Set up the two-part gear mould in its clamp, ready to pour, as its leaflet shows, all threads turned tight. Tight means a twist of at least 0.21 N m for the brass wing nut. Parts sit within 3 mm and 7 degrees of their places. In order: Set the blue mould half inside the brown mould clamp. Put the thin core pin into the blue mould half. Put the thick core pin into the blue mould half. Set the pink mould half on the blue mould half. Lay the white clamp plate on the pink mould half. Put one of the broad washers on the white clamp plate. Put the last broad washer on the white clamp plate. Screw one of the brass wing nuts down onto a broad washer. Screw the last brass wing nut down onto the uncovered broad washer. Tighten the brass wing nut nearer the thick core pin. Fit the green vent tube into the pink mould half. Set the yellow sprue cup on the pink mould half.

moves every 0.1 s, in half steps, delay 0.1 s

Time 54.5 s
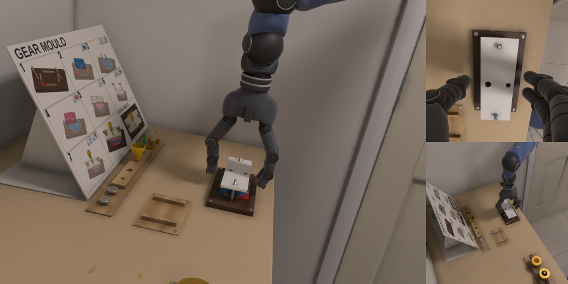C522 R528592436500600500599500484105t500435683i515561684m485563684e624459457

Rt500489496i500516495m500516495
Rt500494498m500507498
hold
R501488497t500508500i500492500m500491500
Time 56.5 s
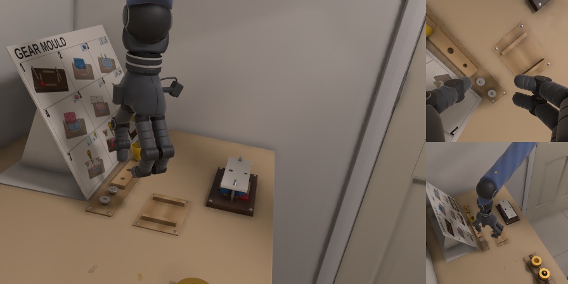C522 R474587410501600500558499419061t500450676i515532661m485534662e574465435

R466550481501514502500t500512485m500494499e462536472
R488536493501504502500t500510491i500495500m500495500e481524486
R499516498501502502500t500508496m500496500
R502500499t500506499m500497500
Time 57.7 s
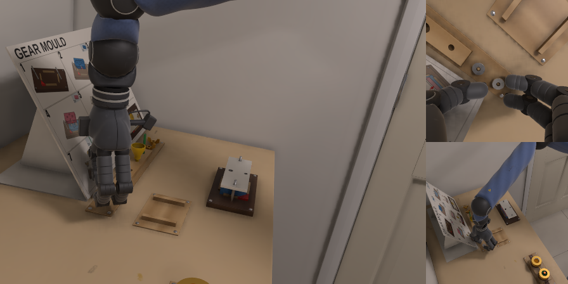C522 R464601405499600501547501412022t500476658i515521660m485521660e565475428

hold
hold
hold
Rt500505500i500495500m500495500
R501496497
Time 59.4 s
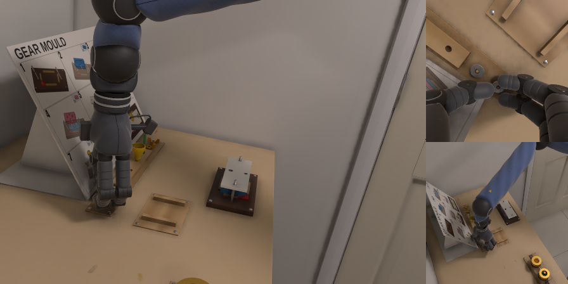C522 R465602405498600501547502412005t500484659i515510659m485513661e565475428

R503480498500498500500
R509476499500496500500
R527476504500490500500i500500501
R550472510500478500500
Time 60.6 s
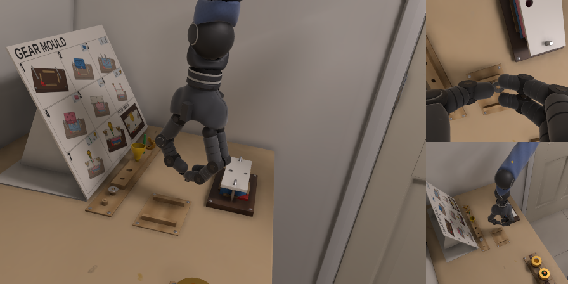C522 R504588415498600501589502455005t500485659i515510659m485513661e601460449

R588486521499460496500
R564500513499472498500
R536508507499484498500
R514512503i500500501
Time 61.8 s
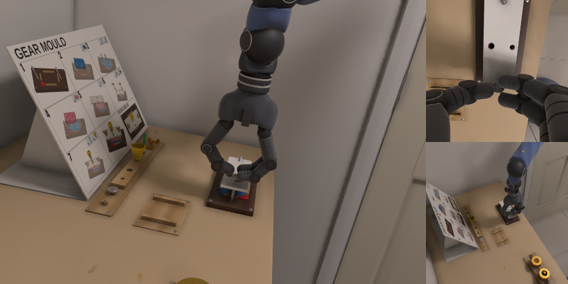C522 R525589421500600500599500485005t500485659i515510660m485513661e618457455

R501508497
R501510497m500495497
R501510497t500503498
R501506497
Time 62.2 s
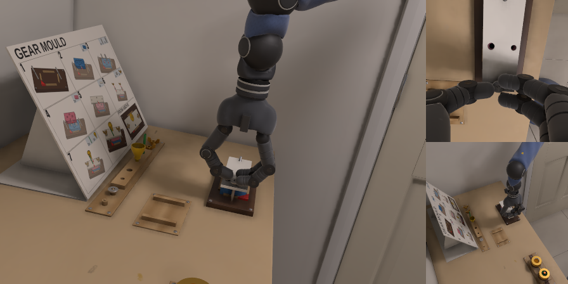C522 R525592421500600500599500486005t500485660i515511660m485513660e617459455

hold
hold
Rt500502498m500497498
Rt500501500m500499500
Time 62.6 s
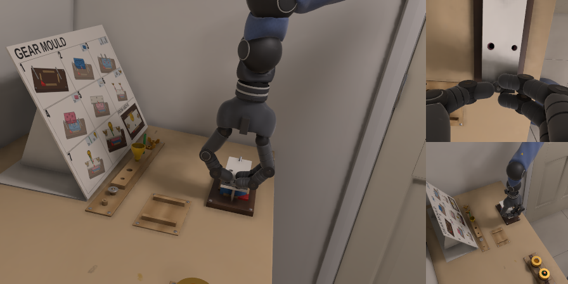C522 R525593421500600500599500485005t500485660i515511660m485513660e617459455

R501494497t500499500i500501500m500501500
Rt500498500i500503500m500502500
Rt500496500i500504500m500504500
R501494497t500494500i500508500m500506500
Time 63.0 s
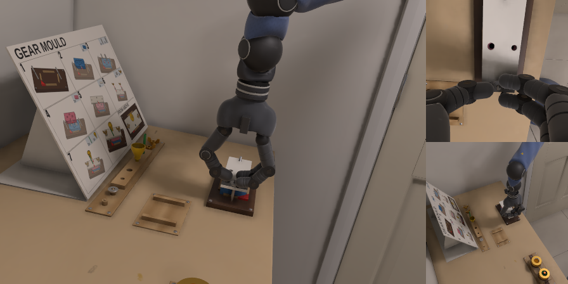C522 R525592421500600500599500485007t500483659i515512660m485514660e617459455

R501484497t500494500i500509500m500507500
R498476497t500496499
R481476493500508500500
R458484491500518500500e463494488
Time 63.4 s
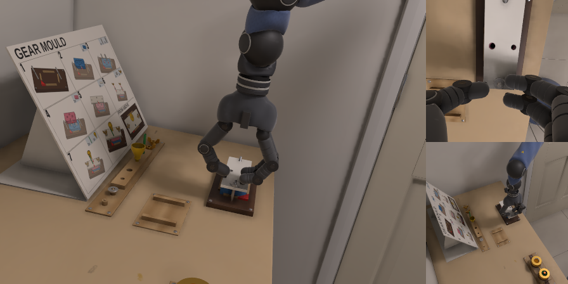C522 R524589421500600500599500485021t500477659i515521660m485521660e618458455

R427492491500530500500
R401498488500540500500
R385504485501546502500
R376506483501550502500
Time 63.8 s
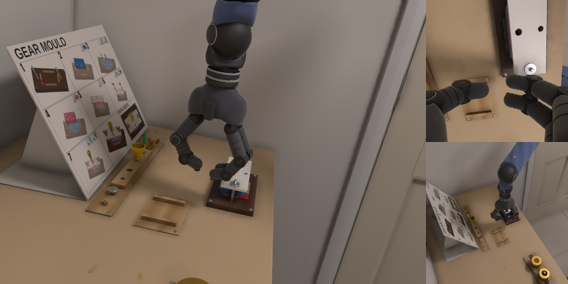C522 R507588419500600500592500462022t500477659i515522660m485521660e605458451

R376508483501552502500e392528449
R378508485502552503500
R380514485502550503500
R393524486502544503500
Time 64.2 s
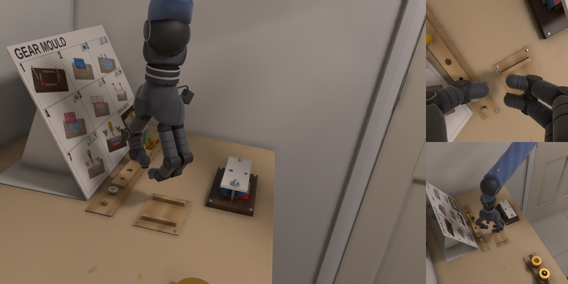C522 R481591416500600500571500430022t500477659i515522660m485521660e583464440

R424536490502532503500
R460538493502518503500
R487522499
R499506498
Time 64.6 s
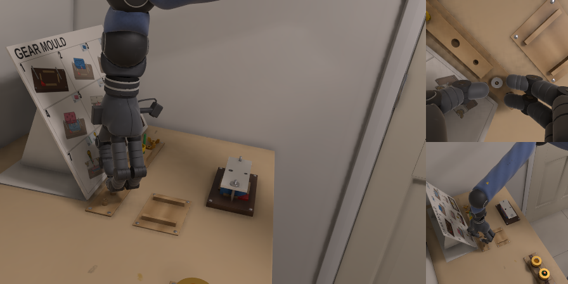C522 R466599414499600500556501417022t500477659i515522660m485521660e569472431

R500496500501500502500
hold
R501498497
R501502497
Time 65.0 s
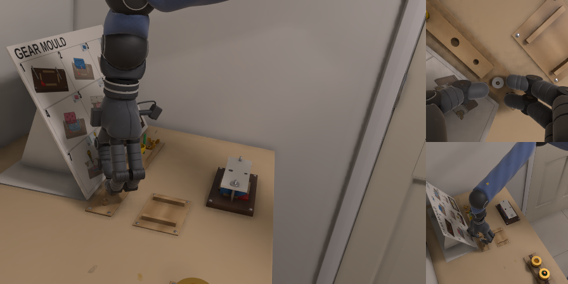C522 R466599414499600501556501417022t500477659i515522660m485521660e568473431

R502506499
R500512500499500498500
R499514498
R501508497502500499500
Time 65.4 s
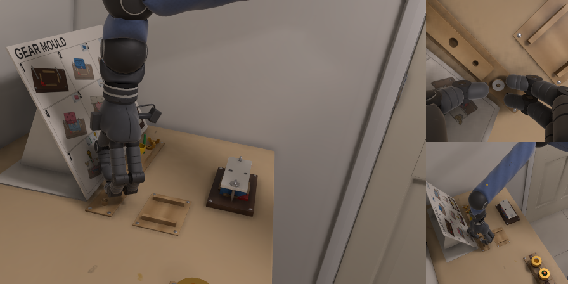C522 R466601415499600500556501417022t500477659i515522660m485521660e568474431

hold
hold
hold
R501498497
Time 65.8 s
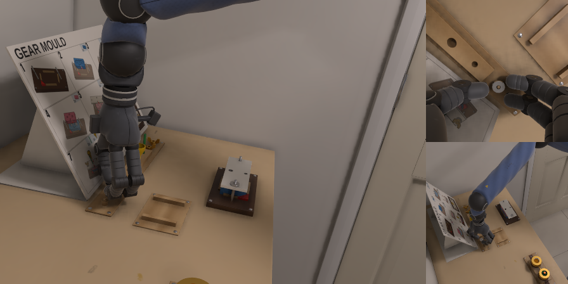C522 R466602415499600501556501417022t500477659i515522660m485521660e567475430

hold
hold
R501498497
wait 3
Rt500506500i500495500m500495500
hold
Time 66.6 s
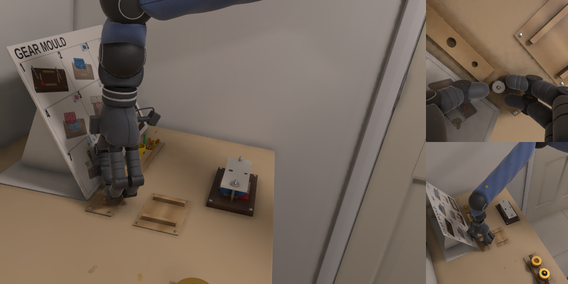C522 R466603415499600501556501417022t500477659i515522660m485521660e567475430

Rt500506500i500495500m500495500
Ri500494500m500495500
Rt500503500i500495500m500495500
Rt500503500i500494500m500495500
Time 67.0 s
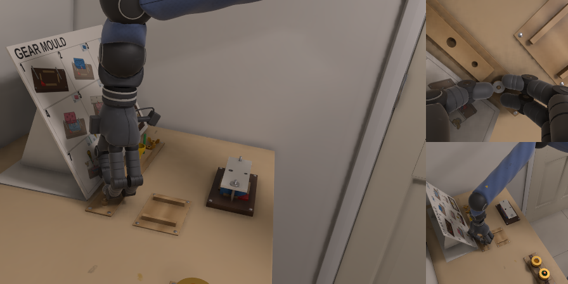C522 R466603415499600501556501417009t500484659i515515661m485515660e567475430

Rt500504500i500494500m500495500
Rt500499500i500494500m500494500
Rt500501499i500498499m500499499
Rt500503498i500498498m500498498
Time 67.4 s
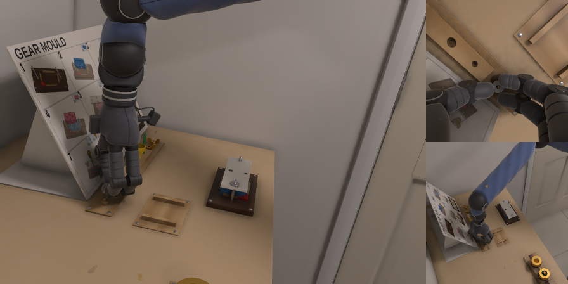C522 R466602415499600501556501417005t500483660i515510662m485511661e567475430

Rt500504497i500498497
Rt500505498i500497498m500497498
R502494496
R502486496
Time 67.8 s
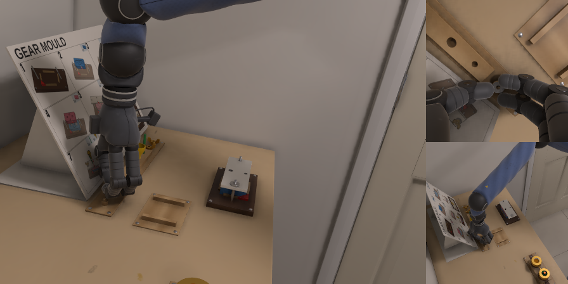C522 R466602415500600501556501417005t500484659i515511661m485512661e567475430

R503480498
R508478502500498500500
R523478509500492500500
R543474522500484500500e533480524
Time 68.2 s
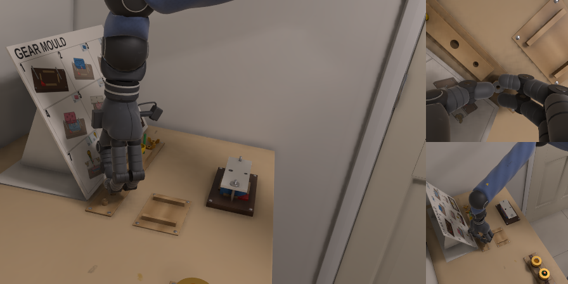C522 R467599415499600501557501418005t500484660i515511661m485512661e568473431

R566472535500476500500e553472537
R585472545499468498500e571472547
R596476552499464498500e582470549
R600476554499462498500
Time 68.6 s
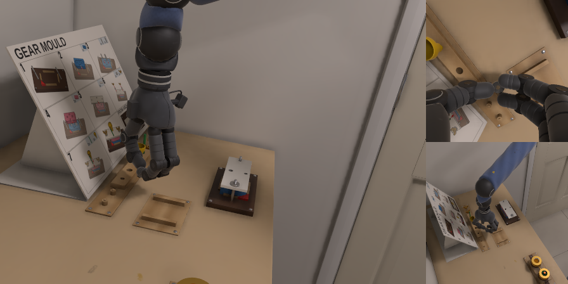C522 R482594424499600501572501430005t500484660i515511661m485512661e581467439

R599476552499462498500
R602474553499462498500
R602476553500462500500
R600476554500462500500e593478532
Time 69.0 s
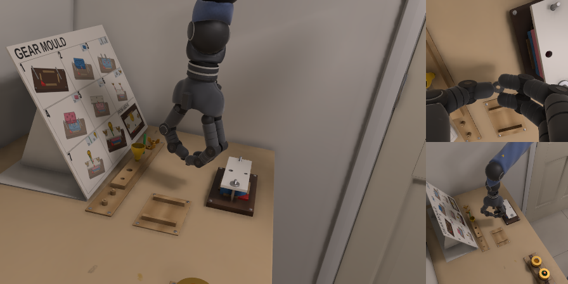C522 R504590436499600500588501453005t500484660i515511661m485512661e601460449

R596480552499464498500e586478525
R592482550499466498500
R578492539501472497500
R555502529502480499500
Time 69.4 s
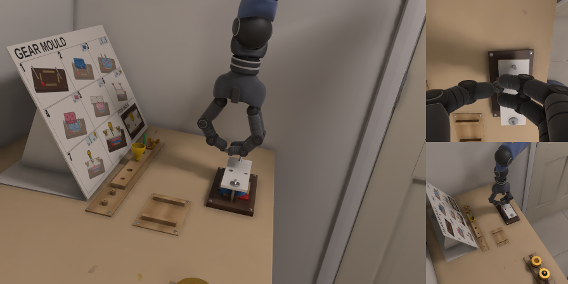C522 R524586447499600500597501478005t500484660i515511661m485512661e622456456

R530508514502488499500
R510508505
R502506499
R501504497499500498500
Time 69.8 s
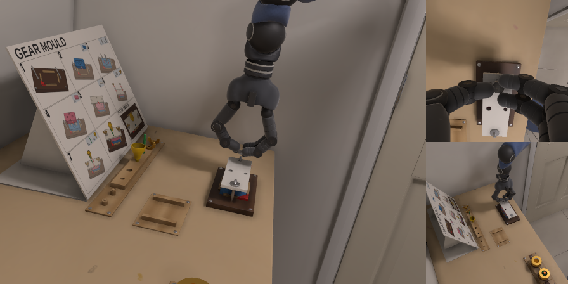C522 R529588451499600500599501485005t500484660i515511661m485512661e629456458

hold
hold
hold
hold
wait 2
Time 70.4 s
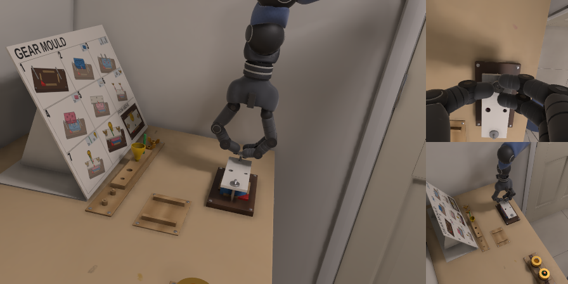C522 R530589451500600500599500485005t500484660i515511661m485512661e629457458

R499496496
R499496496501500502500
hold
hold
R502500499
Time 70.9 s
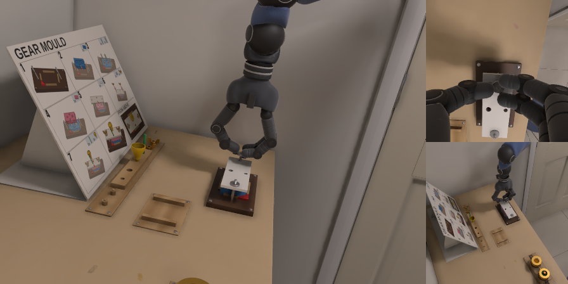C522 R529589450499600500599501485005t500484660i515511661m485512661e629457458

R500504500
R500508500
R501508497
R502510496
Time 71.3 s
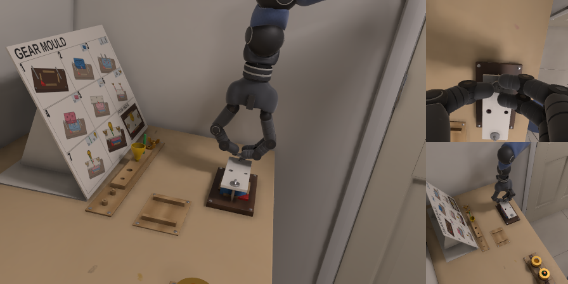C522 R529590451499600500599501485005t500484660i515511661m485512661e629457458

R502510496
R501506497
hold
hold
